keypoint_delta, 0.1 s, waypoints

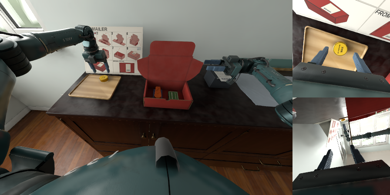R 320 244 472, -97 7 21, -21 0 -98, 55. L -286 326 556, 1 99 11, 100 -1 -3, 77. Base. Head 9 46. Camera 400, 0 72 70, 100 0 0

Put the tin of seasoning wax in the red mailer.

R500500500500500500500501500 L498544499498501499498500499 B500500500 E501500
